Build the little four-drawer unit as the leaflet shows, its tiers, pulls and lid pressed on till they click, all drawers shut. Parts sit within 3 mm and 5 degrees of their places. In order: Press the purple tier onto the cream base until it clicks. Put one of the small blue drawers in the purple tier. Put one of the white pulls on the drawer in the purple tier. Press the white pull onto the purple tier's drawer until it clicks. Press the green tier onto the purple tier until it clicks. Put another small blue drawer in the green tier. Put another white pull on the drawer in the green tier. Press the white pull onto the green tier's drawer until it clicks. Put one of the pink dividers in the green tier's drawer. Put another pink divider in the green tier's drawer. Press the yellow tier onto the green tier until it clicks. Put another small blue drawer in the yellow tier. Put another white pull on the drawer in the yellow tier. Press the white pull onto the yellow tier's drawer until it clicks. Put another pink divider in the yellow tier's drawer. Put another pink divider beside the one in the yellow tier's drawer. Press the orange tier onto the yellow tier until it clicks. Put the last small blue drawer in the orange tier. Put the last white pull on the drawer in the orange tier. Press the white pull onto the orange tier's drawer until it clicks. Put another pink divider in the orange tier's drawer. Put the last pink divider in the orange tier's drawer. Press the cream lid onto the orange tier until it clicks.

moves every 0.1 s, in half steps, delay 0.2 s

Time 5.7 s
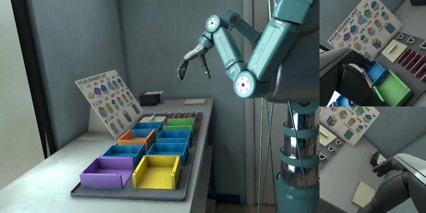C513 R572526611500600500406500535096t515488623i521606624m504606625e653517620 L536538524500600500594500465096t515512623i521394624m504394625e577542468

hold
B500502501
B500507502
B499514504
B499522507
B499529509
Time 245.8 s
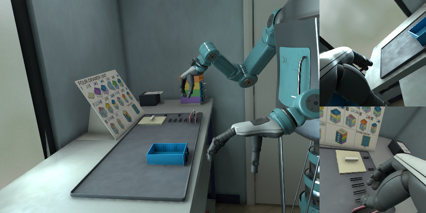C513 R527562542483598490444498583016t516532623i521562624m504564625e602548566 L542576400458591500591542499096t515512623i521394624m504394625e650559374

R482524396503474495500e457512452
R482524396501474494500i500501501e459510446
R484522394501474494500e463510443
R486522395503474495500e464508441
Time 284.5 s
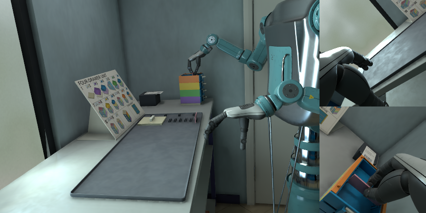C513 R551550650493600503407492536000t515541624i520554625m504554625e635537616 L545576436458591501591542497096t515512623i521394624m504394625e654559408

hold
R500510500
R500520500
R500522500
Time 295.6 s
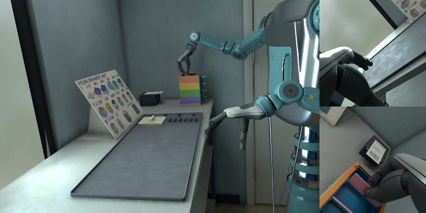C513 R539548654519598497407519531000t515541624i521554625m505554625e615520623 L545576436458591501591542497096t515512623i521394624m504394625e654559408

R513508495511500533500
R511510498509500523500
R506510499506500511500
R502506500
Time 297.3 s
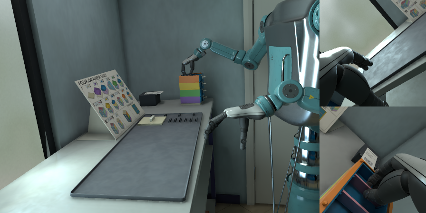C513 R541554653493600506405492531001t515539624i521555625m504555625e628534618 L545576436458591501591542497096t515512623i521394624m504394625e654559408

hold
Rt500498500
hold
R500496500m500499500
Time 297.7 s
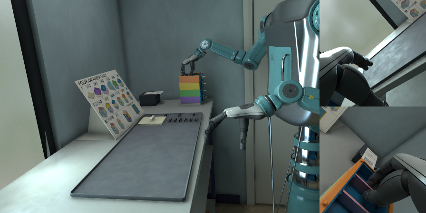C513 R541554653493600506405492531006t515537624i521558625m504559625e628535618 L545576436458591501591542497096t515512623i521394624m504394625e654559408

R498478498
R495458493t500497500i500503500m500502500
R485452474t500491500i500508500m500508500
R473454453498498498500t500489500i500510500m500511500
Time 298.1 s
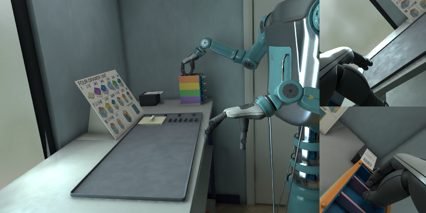C513 R541551653493600506405492531008t515535624i521558625m504559625e628534618 L545576436458591501591542497096t515512623i521394624m504394625e654559408

R461464434
R452474422498498500500
R447496415498496500500m500501500
R445516414498496500500
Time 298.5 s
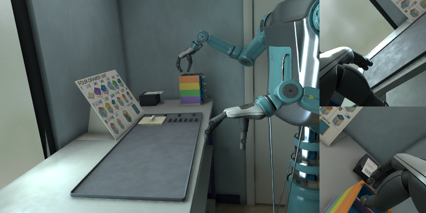C513 R534543642494600506405493531028t515525624i521568625m504569625e624529620 L545576436458591501591542497096t515512623i521394624m504394625e654559408

R443530416497496497500
R444538418
R444542420498496500500
R446546421498496500500
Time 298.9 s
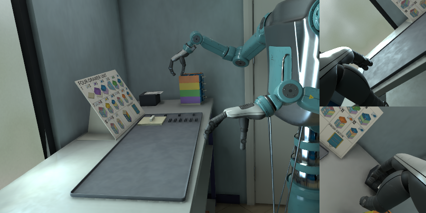C513 R522546624496600504404495528030t515524624i521569625m504569625e614529619 L545576436458591501591542497096t515512623i521394624m504394625e654559408

R447548423498496500500
R447550423498496500500
R447550425498496500500
R447550423498496500500
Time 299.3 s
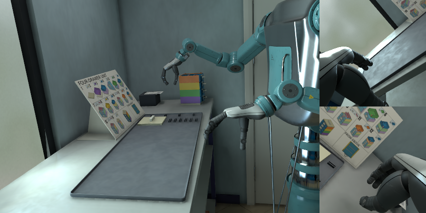C513 R511556607497600503403496526030t515524624i521569625m504569625e604535611 L545576436458591501591542497096t515512623i521394624m504394625e654559408

R447548423498498498500
R448548421498498498500
R448548421498496500500
R450548421
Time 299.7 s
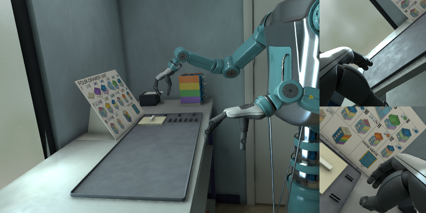C513 R500567590499600502403499524030t515524624i521569625m504569625e593541600 L545576436458591501591542497096t515512623i521394624m504394625e654559408

R452546422498498500500
R453542424498498500500
R460534438
R473526453500498500500
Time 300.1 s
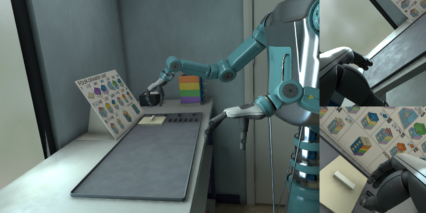C513 R489577573500600500402500522030t515524624i521569625m504569625e583543587 L545576436458591501591542497096t515512623i521394624m504394625e654559408

R487514475
hold
hold
hold
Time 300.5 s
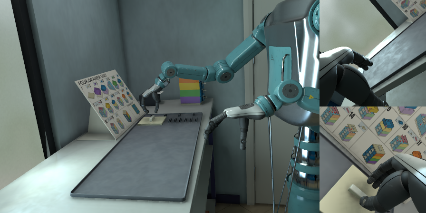C513 R484581565500600500402500521030t515524624i521569625m504569625e578542578 L545576436458591501591542497096t515512623i521394624m504394625e654559408

R500520502
R500538502
R500540500
R500530500
R500520500
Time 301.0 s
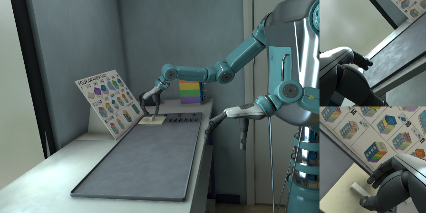C513 R484585565500600500402500521030t515524624i521569625m504569625e578543578 L545576436458591501591542497096t515512623i521394624m504394625e654559408

R500514500
hold
hold
Rt500503500i500497500m500497500
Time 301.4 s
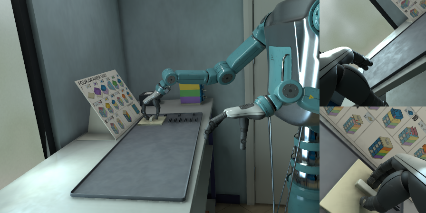C513 R484590565500600500402500521030t515524624i521569625m504569625e579544577 L545576436458591501591542497096t515512623i521394624m504394625e654559408

Rt500509500i500491500m500491500
Rt501508499i500495499m500498499
Rt502525492i500485495m500493497
Rt505537483i499477490m500488495
Rt505537481i499476489m500486495
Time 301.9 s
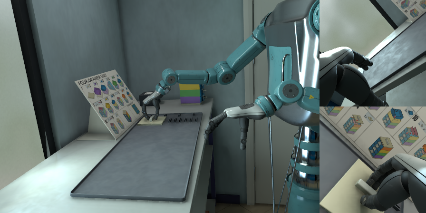C513 R484590565500600500402500521019t515529625i521563625m504564625e579544577 L545576436458591501591542497096t515512623i521394624m504394625e654559408

R500498500t504532483
R500488500t505532483
R500476500
R500464500
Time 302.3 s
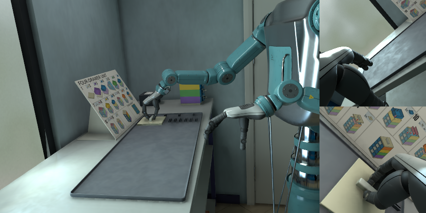C513 R484590565500600500402500521008t515537622i520559624m503560624e579544577 L545576436458591501591542497096t515512623i521394624m504394625e654559408

R500456500t504530485m501490496
R500454500t504529486i500478490
R500458500t504528487m501491496
R500474500t503527487i501479491
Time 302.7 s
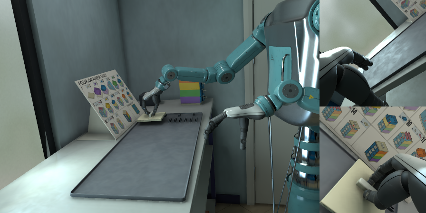C513 R484584565500600500402500521008t515538622i520560624m503561624e578543578 L545576436458591501591542497096t515512623i521394624m504394625e654559408

Rt503526487m501494497
Rt502526488i504480492
Rt502525489
Rt502524489i500481492
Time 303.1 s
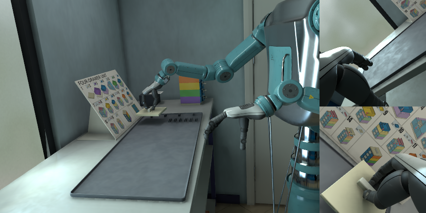C513 R484578565500600500402500521008t516537622i519560624m504559624e578542579 L545576436458591501591542497096t515512623i521394624m504394625e654559408

Ri498482492
R498498500t503524490i498484493
hold
hold
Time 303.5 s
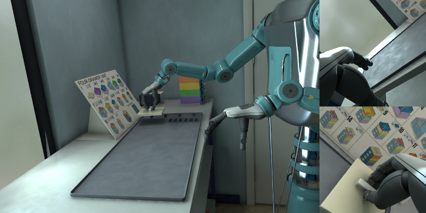C513 R484578565500600500402500521008t515537623i522559624m504561624e578542579 L545576436458591501591542497096t515512623i521394624m504394625e654559408

R500500498
hold
Rt503523490m500493497
R506492510t503522490
R518482529500502502500
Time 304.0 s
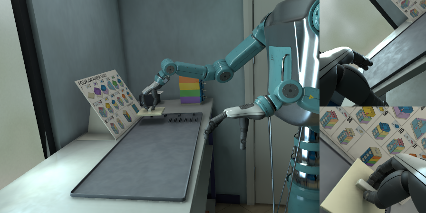C513 R484578565500600500402500521008t515537623i521559624m504561624e577542578 L545576436458591501591542497096t515512623i521394624m504394625e654559408

R532470550500504500500t503523490
R544460563500504500500
R548452572500504500500t504524489i499483493m500492496
R551452575500504500500
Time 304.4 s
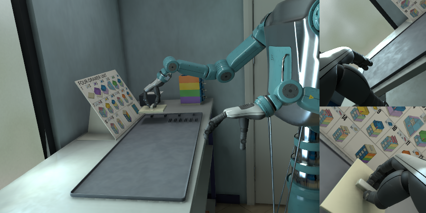C513 R488574570500600500402500522008t515537623i521559624m504561624e580542583 L545576436458591501591542497096t515512623i521394624m504394625e654559408

R553452575498504500500
R553450575498504498500e540482560
R553450575500504498500e539478558
R554450573500506500500e541478554
